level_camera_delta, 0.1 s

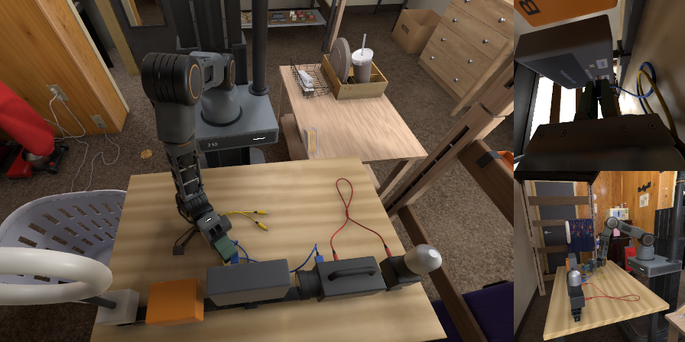R -67 599 186, 61 -1 -79, 1 100 0, 10. Base. Camera 667, 0 80 60, 100 0 0

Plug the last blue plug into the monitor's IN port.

R502506491500500500490 B500500500
